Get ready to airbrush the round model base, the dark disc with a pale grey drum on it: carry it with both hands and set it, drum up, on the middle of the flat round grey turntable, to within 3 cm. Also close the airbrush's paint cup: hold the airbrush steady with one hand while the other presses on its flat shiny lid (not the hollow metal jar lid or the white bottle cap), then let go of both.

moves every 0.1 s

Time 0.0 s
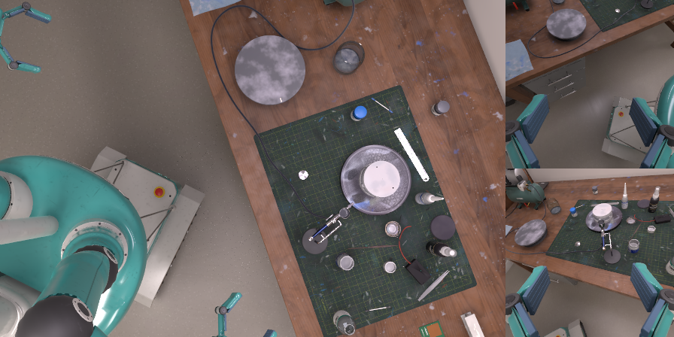C586 R500705192559550563564519425096e432636205 L391702329573567488482502402096e307640283

R500499500 L500499500
R505500503499499500500 L504502498497499500500
R513501507498498501500 L511506495493498499500
R521503511498497502500 L519511491489498498500
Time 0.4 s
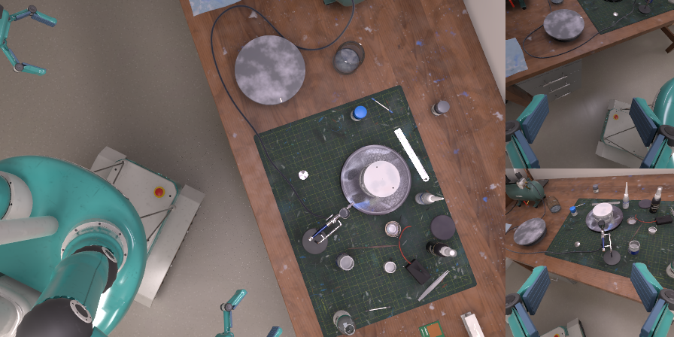C586 R503705194557552564565519426096e432636204 L394704328574566485484495401096e308640284

R527504514497496502500 L525514489485497498500
R532504518496496502500 L527515488483496498500
R534505520496496503500 L528516488483496498500
R535505521496496503500 L529516487482496498500
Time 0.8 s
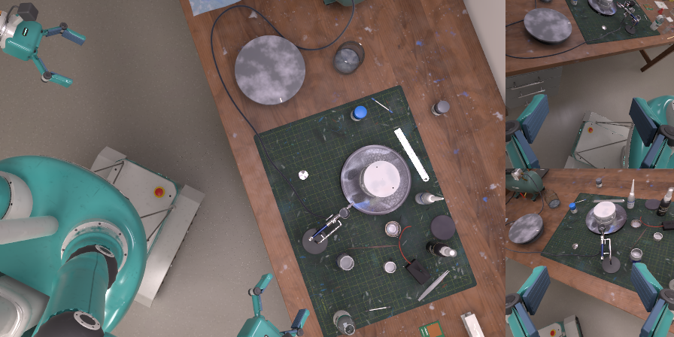C586 R518708202550558564569518430096e436638199 L406712322576559472489470405096e316643292

R535506521495496502500 L529516487482496497500
R535506522495496501500 L528515487483495497500
R534506523496496501500 L528515487483495498500
R534506523496496502500 L528515486482496498500
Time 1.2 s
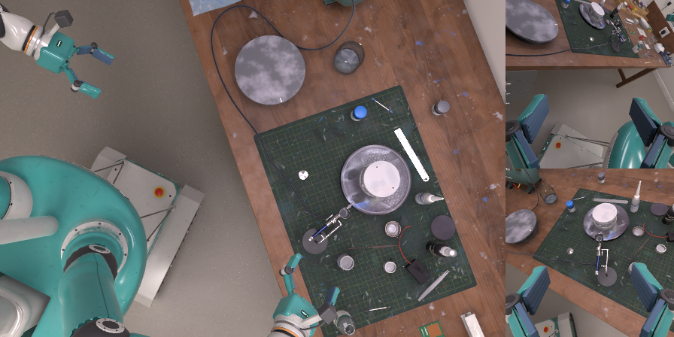C586 R533711211544564563573515434096e445642195 L419719316580548463494446416096e326648301

R534507523496497502500 L528515487482496498500
R533507524495497501500 L528515487482496498500
R532506524495497501500 L528515487482495498500
R533507524496497501500 L528515487482495498500
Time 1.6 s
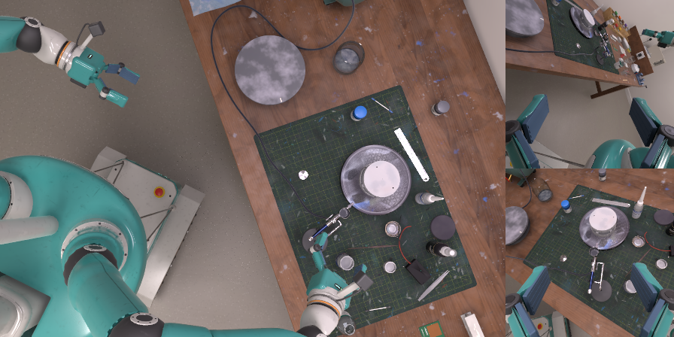C586 R548715222539569561576513437096e457648195 L432726310583535457498425434096e337654308

R532508525496497500500 L528515486483495498500
R531508526495497500500 L528515486483495499500
R531508526495497500500 L528515486482495499460
R530508526496498500500 L528515486482495498460
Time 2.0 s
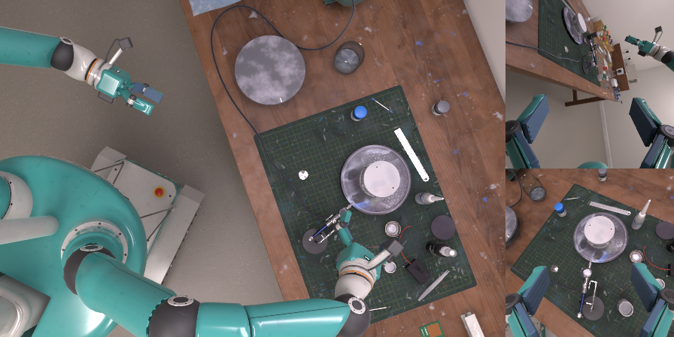C586 R562719233535574557579509440096e470658199 L444733304587522456501410457096e350663313

R530509527496498500500 L528515486483495498460
R528509527495498499500 L527515486483495498460
R525509526495498499500 L526514487483495498463
R521508524496499499500 L524513487484495498500
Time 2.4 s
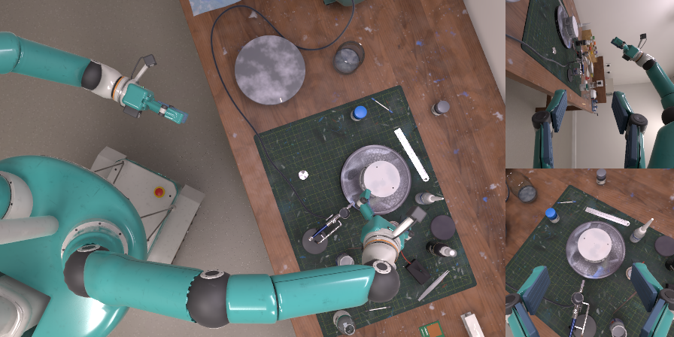C586 R574723245533578553581505442096e482672207 L456740298590509458501402482054e363674314

R518507521496499499500 L521512488486495498500
R515506519497499498500 L517510489488496499500
R512506516498500498500 L515508492490497499500
R507503511498500499500 L510505494493498499500
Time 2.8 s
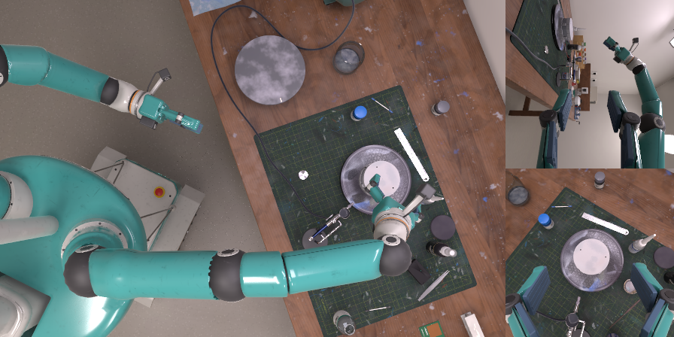C586 R580727253534580549582501443096e488684214 L464745294592500462500400499046e373682312

hold
hold
R500498499
hold
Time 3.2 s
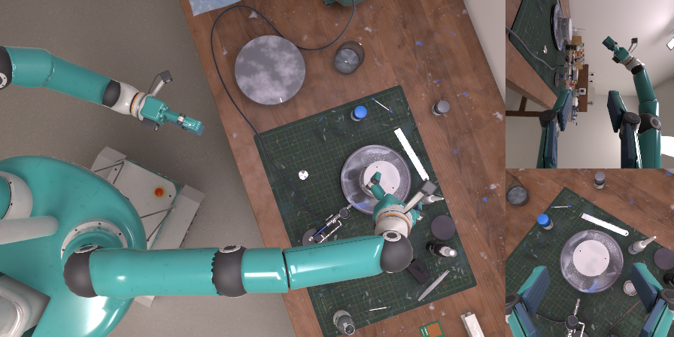C586 R580727253534580549582500443096e489687216 L464745293593500462500400500046e374683312

hold
hold
hold
hold
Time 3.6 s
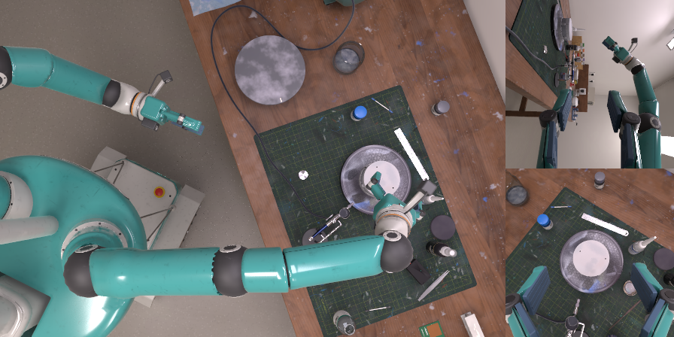C586 R580727253534580549582500443096e489687216 L464745293593500462500400500046e374683312

R500497499 L500497499
hold
hold
R500499499
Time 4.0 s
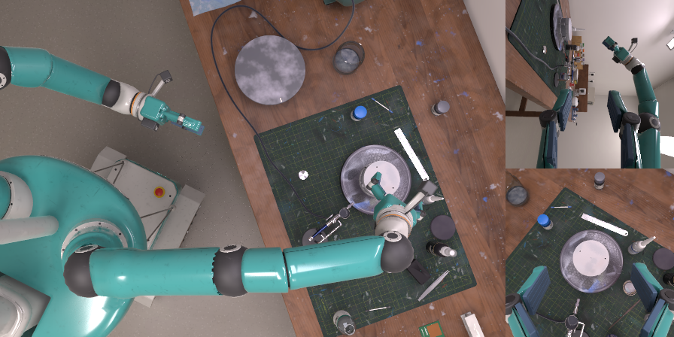C586 R580726253534580549582500443096e489687216 L464745293593500462500400500046e374683312

hold
R500499499
R500503499e499502499 L499503499e500504500
R500509499e499508499 L499509499e500510500
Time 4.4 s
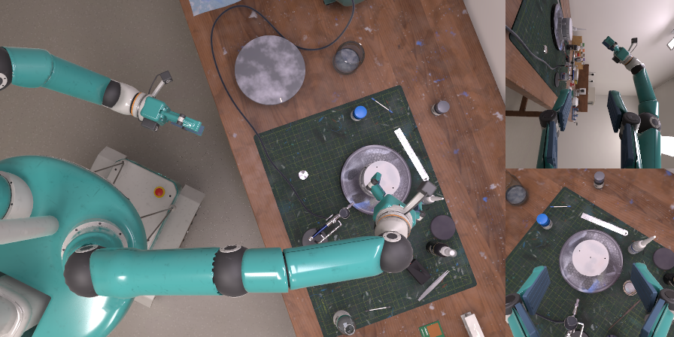C586 R580728253534580549582500443096e490687216 L464746293593500462500400500046e374683312

R500515500e499515499 L500515500e500517500
R500520500e499517499 L500520500e501521501
R499522500e499516499 L500522500e501523501
R499519499e499517499 L500520500e500521500
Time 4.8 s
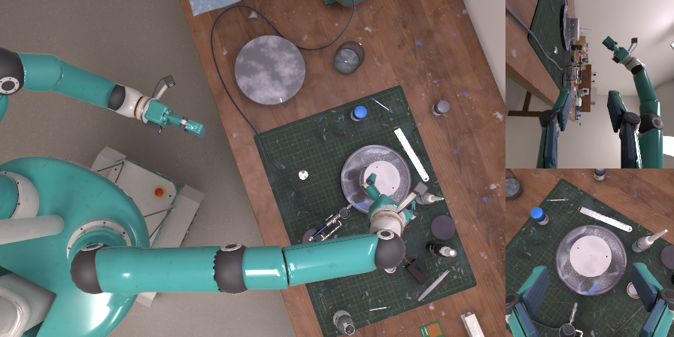C586 R580737253534580549582500443096e489694215 L464756293593500462500400500046e374692312

R500517499e500520500 L500518500e500520500
R500516500e500519500 L500516499e500518500
R500518500e500518500 L500517499e500518500
R500517500e500518500 L499517499e500518500
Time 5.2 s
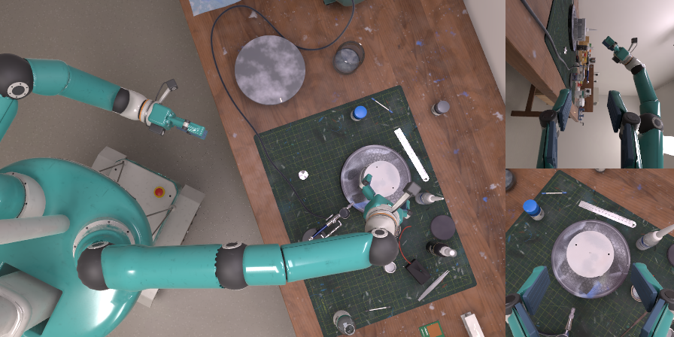C586 R580745253534580549582500443096e489702215 L464764293593500462500400500046e374700312

R500516499e500517500 L499516500e499518500
R499515499e499517500 L500515500e499517500
R499516499e499519500 L500516500e499518499
R500518500e500521500 L500519499e500520500
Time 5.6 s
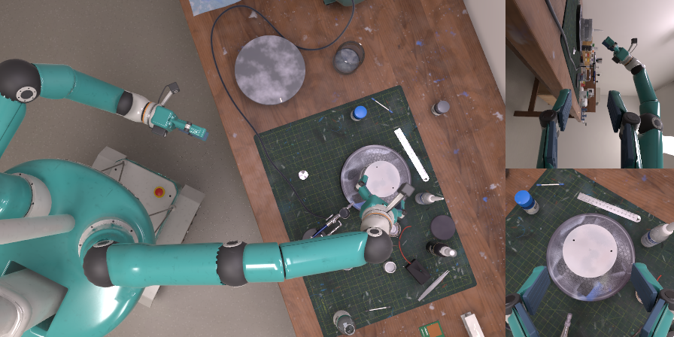C586 R580753253534580549582500443096e489710215 L464772293593500462500400500046e374708312

R500518500e500519500 L500519499e500520500
R500517500e500519500 L500517500e500519500
R500516500e500519500 L499516500e499518500
R500515500e500518500 L499515500e499517500
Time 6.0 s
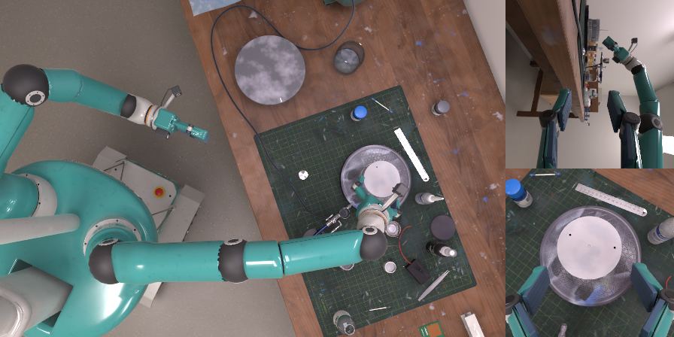C586 R580761253534580549582500443096e489719215 L464780293593500462500400500046e374717312

R500512499e500518500 L500511499e498514499
R500505499e500513500 L500505499e498507498
Re500506500
hold
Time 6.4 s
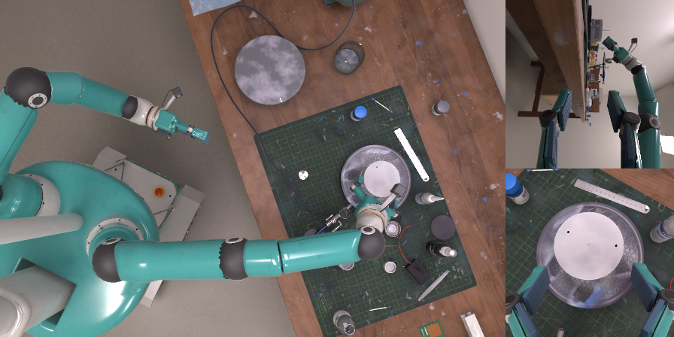C586 R580763253534580549582500443096e489724216 L464782293593500462500400500046e374720312

hold
hold
R501509502499501501500 L500499500
R502518505497503502500
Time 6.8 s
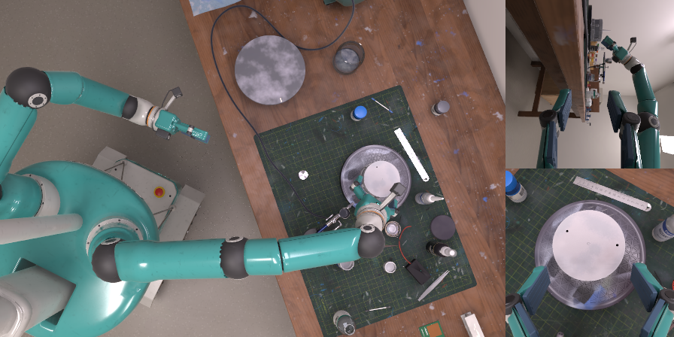C586 R581767254534581548581500442096e490725216 L464782293593500462500400500046e374720312

R503519507
R504513507499501501500
R503506504
hold
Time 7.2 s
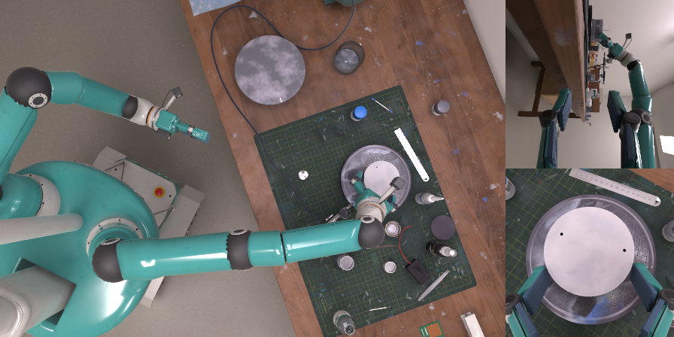C586 R582772256533582546580500440096e492733220 L464783293593500462500400500046e374720312

hold
R499498499500500500490
hold
hold
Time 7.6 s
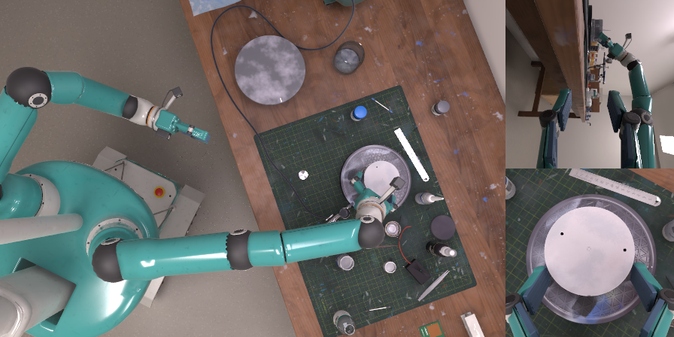C586 R582772256533582546580500440093e492732220 L464782293593500462500400500046e374720312

R500498500
R500498500500500500500
hold
R499498500500500500492
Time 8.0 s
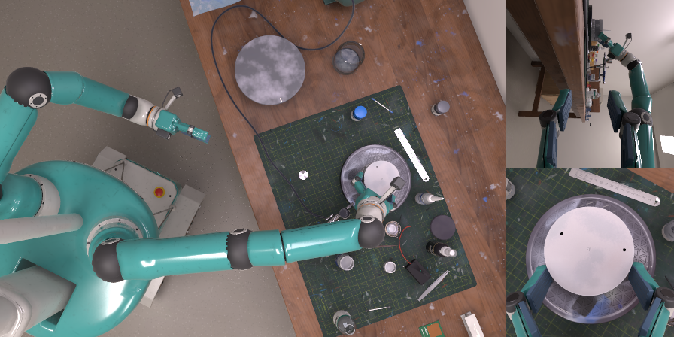C586 R582772256534583545580500440092e492733220 L464782293593500462500400500046e374720312

hold
hold
hold
R496498507500497500500
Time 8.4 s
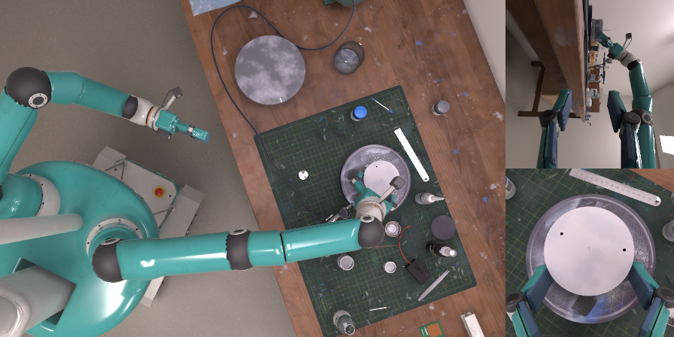C586 R582772256533583545580500441092e492732220 L464782293593500462500400500046e374720312

R490498515500493500500
R485498521500489500500
R482498521500487500500
R479498520501487500500
